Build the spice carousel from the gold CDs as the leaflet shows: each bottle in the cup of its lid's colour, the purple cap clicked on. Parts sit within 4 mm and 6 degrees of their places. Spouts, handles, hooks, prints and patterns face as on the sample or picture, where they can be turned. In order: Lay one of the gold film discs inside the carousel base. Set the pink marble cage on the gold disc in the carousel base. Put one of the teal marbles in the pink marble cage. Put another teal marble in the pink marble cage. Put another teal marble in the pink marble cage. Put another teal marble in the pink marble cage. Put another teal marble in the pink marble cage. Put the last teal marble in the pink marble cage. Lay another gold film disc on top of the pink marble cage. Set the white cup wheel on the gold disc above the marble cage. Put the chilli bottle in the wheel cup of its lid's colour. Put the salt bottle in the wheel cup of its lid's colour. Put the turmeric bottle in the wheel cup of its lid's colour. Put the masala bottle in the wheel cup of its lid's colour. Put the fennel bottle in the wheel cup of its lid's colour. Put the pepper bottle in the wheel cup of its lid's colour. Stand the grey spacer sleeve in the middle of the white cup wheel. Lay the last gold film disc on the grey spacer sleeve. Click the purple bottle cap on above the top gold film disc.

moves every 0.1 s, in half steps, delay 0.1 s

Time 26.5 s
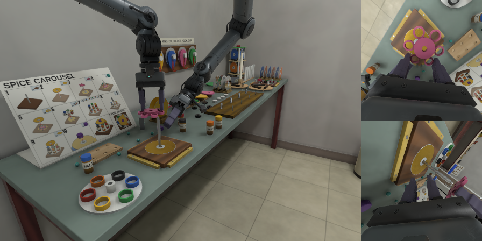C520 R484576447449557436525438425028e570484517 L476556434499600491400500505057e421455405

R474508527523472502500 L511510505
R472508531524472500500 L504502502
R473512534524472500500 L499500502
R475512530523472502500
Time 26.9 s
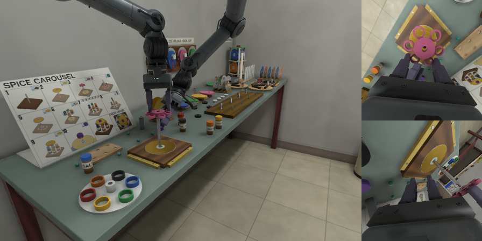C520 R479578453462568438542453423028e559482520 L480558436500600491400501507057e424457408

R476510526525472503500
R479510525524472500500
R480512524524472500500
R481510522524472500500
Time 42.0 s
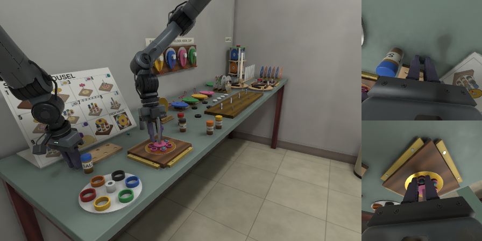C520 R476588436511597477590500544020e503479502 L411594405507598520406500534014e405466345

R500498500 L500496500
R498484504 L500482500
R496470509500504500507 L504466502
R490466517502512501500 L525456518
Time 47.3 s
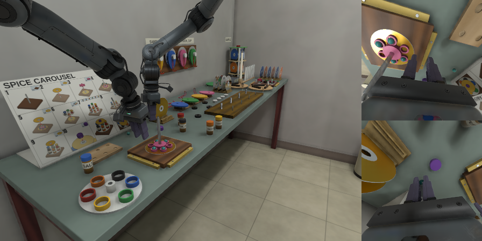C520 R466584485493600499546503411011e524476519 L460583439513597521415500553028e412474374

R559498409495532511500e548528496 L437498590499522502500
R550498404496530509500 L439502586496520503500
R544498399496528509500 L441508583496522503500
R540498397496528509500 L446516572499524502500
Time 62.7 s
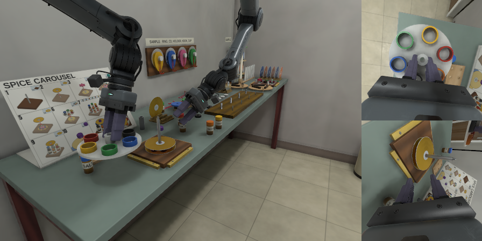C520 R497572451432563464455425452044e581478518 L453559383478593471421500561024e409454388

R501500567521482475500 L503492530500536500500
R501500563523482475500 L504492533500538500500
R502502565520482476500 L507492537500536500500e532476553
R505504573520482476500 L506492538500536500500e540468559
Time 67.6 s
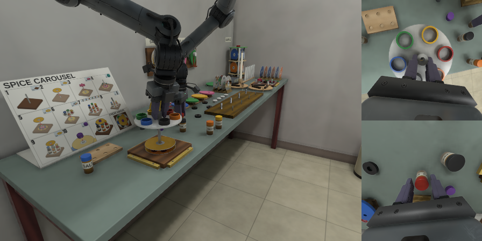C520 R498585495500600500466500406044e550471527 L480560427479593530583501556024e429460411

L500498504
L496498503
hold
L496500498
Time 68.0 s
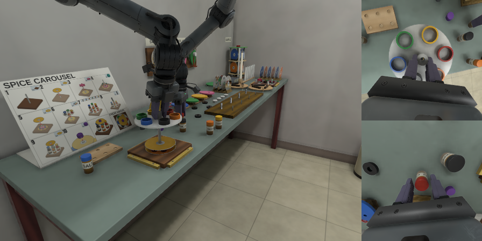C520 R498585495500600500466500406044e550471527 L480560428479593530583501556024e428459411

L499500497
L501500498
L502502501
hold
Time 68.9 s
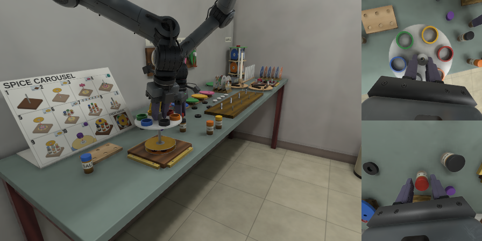C520 R498585495500600500466500406044e550471527 L480562428479593530583501556024e428462409

L500568500e489558448
L500566500e492552452
R500500500500500500467 L500558500e495540460
L500540500e499526473
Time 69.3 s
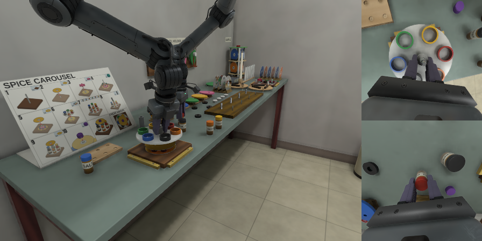C520 R498585495500600500466500406029e550471527 L480576428479593530583501556024e426474399

L500526500500500500511e501516485
L500512500e501506494
Le498500499
hold
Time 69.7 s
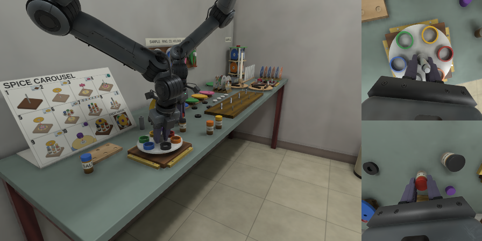C520 R498585495500600500466500406028e550471527 L480583428479593530583501556024e426478395

L500500500
hold
R498498499 L500498500
R496486494 L502486496e492508480
R490474484500498500500 L503472488e484516459
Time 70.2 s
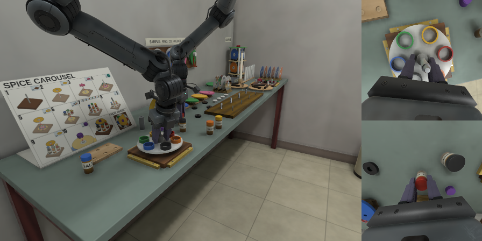C520 R498585495500600500466500406028e550471527 L480582428479593530583501556035e426478395

R472472460500494500500 L500474467499500497500e480510457
R456472435500492500500 L492480447497498496509
R449470416500490500500 L483488423493498497500
R454468410500490500500e425518475 L478494407492498494500
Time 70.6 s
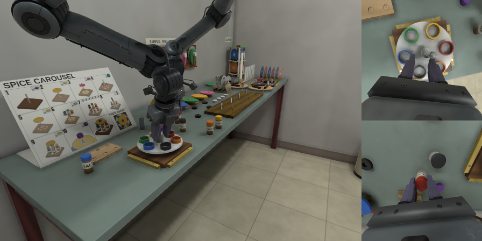C520 R493579487500600500470500405028e544472526 L480577421480594529583500556035e422480386

R465468406500488500500 L473496403492496494500e452472437
R472468405500486500500 L466494404492496494500e449472412
R488468399499486497500 L455494408488496492500e448462400
R501470401501486498500e426512460 L443494420489496490500e451452388
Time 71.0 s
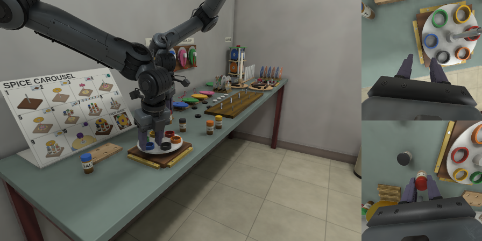C520 R485572466500600500479500402028e528476520 L474576400484596523581500558044e412475372

R510476405500488500500e416492462 L426494442489496490500e463448374
R519486414500490500500e421488460 L412492462487496490500e479454372
R515502441500492500500e452502466 L405492490487496490500e493466395
R509516467499494497500 L402494515489496490500e501480434
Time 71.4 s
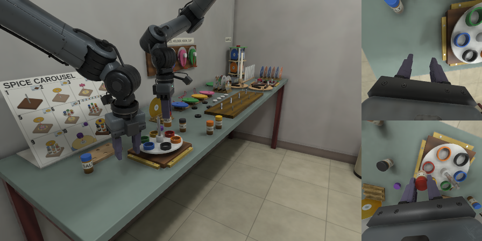C520 R487567445500600500488500401028e511476511 L458574386490599513579500561044e404464345

R505514489499496497500 L405498532490498493500e497482479
L408498540491498496500e490480515
L413504543494496495500e490482531
L422512538494496495500
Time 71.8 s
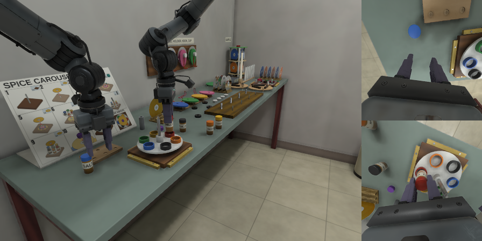C520 R488569440501600500491500400028e508478508 L437573392496600505578500563044e403459338

L449518524494498495500
L473520514495498497500
L490514506496500498500
hold
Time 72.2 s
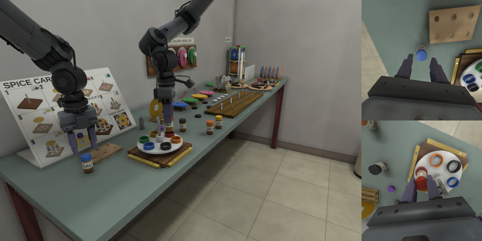C520 R488569441501600500491500400028e508478508 L425577397500600501577500564044e402459345

hold
hold
R501506503 L500510500
R501512503 L498520499
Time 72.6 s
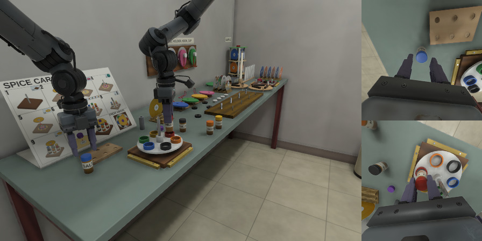C520 R488569441501600500491500400028e509478508 L425577398500600500577500564044e402459345

R502516501 L501526498
R500514500 L501526498501498503500
L500524500
L500520500500500500500
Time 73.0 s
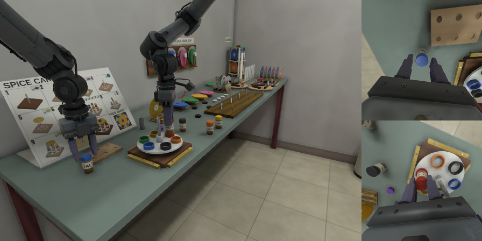C520 R488572441501600500491500400028e510479507 L425582398500600500576500565044e403462346

R500500500 L500512500
hold
hold
hold
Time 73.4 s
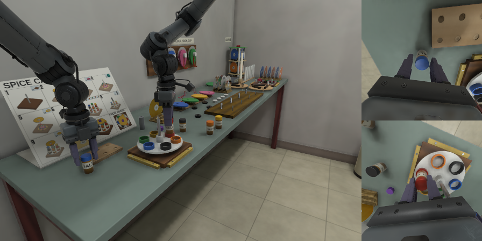C520 R488572441501600500491500400028e510479507 L425585398500600500576500564044e404464347

R500508500 L500500500500500500460
R500516500500500500512 L500500500500500500460
L500500500500500500460
hold
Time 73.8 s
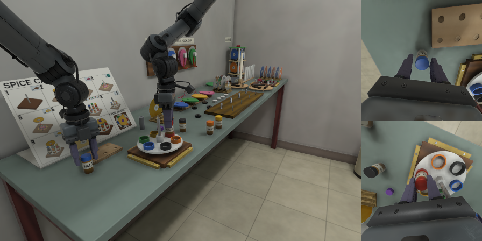C520 R488575441501600500491500400028e510480507 L425585397500600500576500564040e404464347

R500500500 L499500502500500500467
hold
hold
R500498500 L503496499
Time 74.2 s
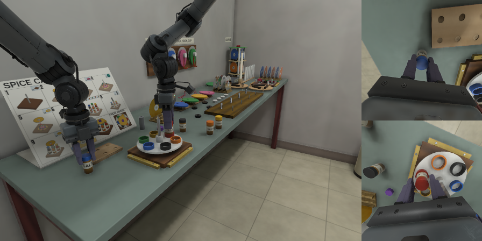C520 R488575441501600500491500400040e510480507 L424585398500600500576500564028e404464347

R500486500 L508484502
R500470500 L519472507
R503456504 L548468521
R513452510502500501504e483464516 L577466530
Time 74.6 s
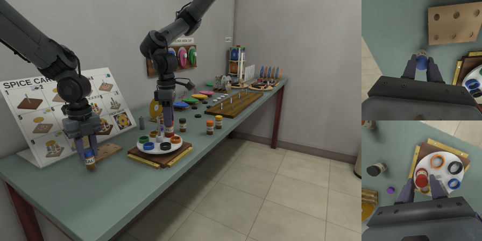C520 R488570441501600500491500400040e510479508 L428581399499600500576500565028e403463347

R540468532e502456534 L596466537
R564488548e542470551 L597464538
R579502558e576482558 L601464539e511516574
R581508558e592484557 L599466538e519518580
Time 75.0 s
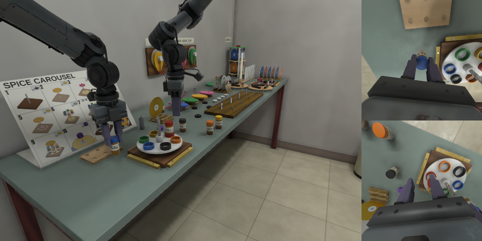C520 R498564449500600500491500400044e512472515 L448573407499600500576500564028e405465357

R581512558e603482553 L593472538e528522582
R581516558e613478547 L588482533e533528580
R581516558e620472542 L566496525e531524557
R581516558e626464533 L540508514e522518533
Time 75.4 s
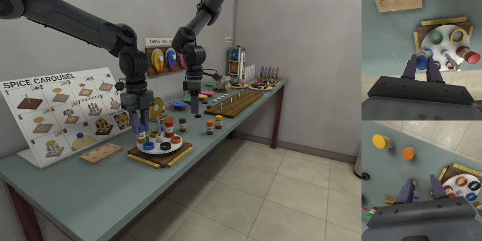C520 R516567462501600500491500400044e534468527 L468568415500600500577500564028e410470375

R577518557e634462522 L517510506e509510513
R576520554e641468507 L506504501501500498500
R573524552e627470494 L500500500
R564526548e596470490
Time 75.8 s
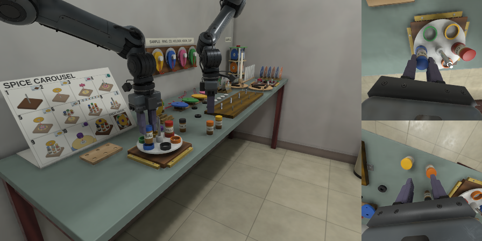C520 R533572475501600500491501400044e563460531 L472569416500600500576500565028e413473379

R542526533e552480494
R523524517e521494497
R508516506e504500500
hold
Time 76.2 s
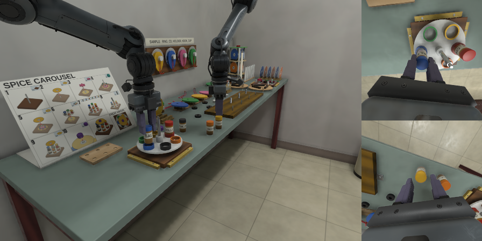C520 R542577481501600500491500400044e577456530 L471569416500600500576500564028e413473379

R497500501499500502500
hold
hold
R502510501 L498506499
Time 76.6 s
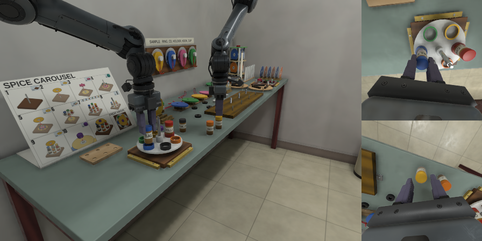C520 R542577481500600500491500400044e577456530 L471569416500600500576500564028e413473379

R502520501 L498512499501500503500
R500526500 L498514499
R500528500 L500512500
R500524500e494518495 L500508500
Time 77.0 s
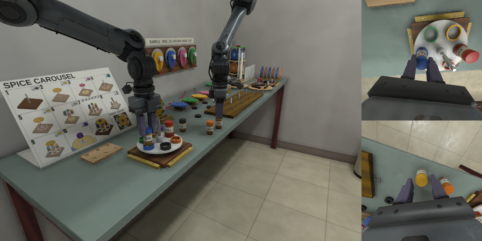C520 R542582481500600500491500400044e576459529 L471572416499600501576500564028e414474379

R500520500e501516494
R500512500e502510496
R500504500e501504498
hold
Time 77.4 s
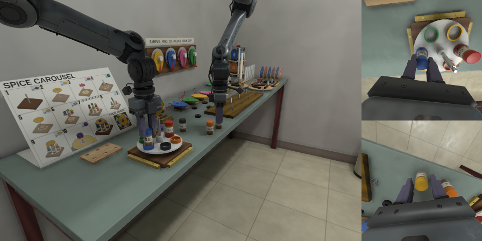C520 R542585481500600500491500400044e575462528 L471573416499600501576500564028e414474378

hold
R500500500500498500460 L500508500
R500500500501498498460 L500516500500500500512
R500500500500500500460
R500500500500500500461
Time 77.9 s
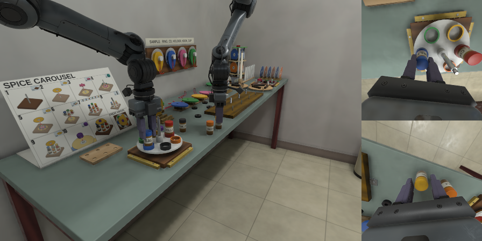C520 R542585481500600500492500400038e575462528 L471574416499600501576500564028e414475378

L500500500
hold
hold
R497496501 L500498500
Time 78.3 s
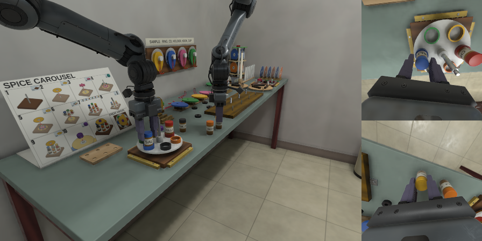C520 R542585481501600500492500400028e575462528 L471575416499600501576500564040e414475378

R497482501 L500484500
R497464501 L499468502
R486444498 L492464503499494497500
R466430493 L484468506497488492530
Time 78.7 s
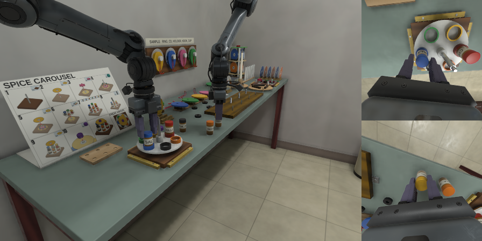C520 R541581481500600500492500400028e577460529 L471571416499600501577500564040e414474378

R436440485 L472472509496480489500
R414458481 L462474511493472486500
R402472478e393530511 L453474511492468485500
R398480473e381530503 L448470515494468484500
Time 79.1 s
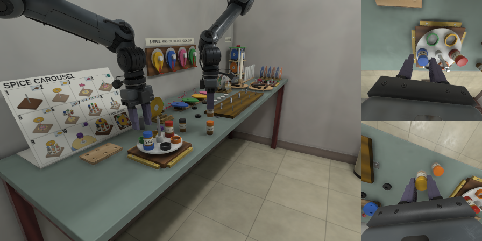C520 R529568478500600500492500400028e570459531 L466565418507600498566497575041e409469373

R400486468500502500500e382530492 L448468517494468484500
R404486461e383526484 L446470516493468483500
R409486454 L451474514493468483500
R412484447 L456478512493468486500
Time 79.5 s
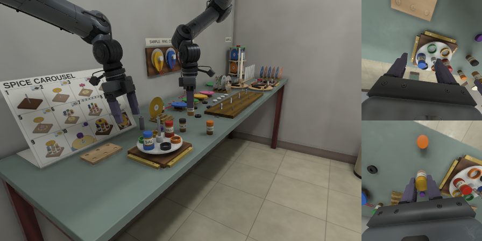C520 R507565471500600500491500400028e544465529 L454558421520598497545494589070e405463365

R417486438e387516457 L462482511493468486500
R421486434e380496454 L464488510494470484500
R423488428e384490447 L470492508494470484500
R429496426e391486439 L477496507494468484500
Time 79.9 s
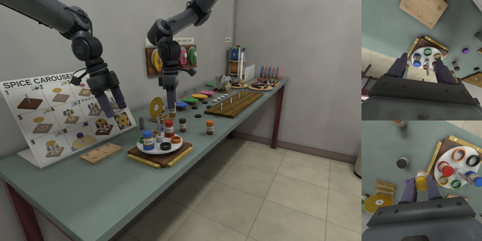C520 R488561458500600500491500400028e518468520 L445554423532595498521495598070e403461360

R439516433e415498437 L484500506493470486500
R450534447e447518444 L488504503493474486500
R472540467e476526462 L495506502496480489500
R489536486e495520482 L499506502498486495500
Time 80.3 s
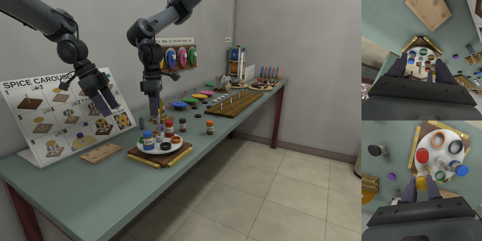C520 R474564443501600500491500400028e499468507 L441553425543590502498499600070e403462356

R498520499 L501504503499494497500
R499506502
L500500500500500500500
hold
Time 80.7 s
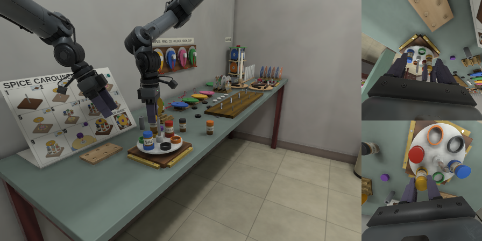C520 R473569442500600500491500400028e499471504 L441554425545589504492500600070e404463355

hold
R502506501
R502512501
R501514498
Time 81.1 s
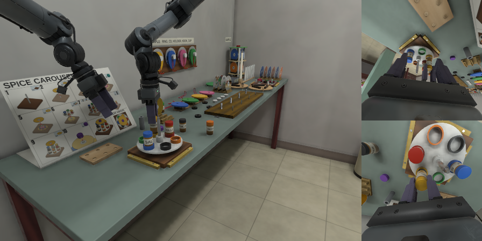C520 R473570442500600500491500400028e499471504 L441554425545589504491500600070e404463355

R501512498
hold
hold
R499500502
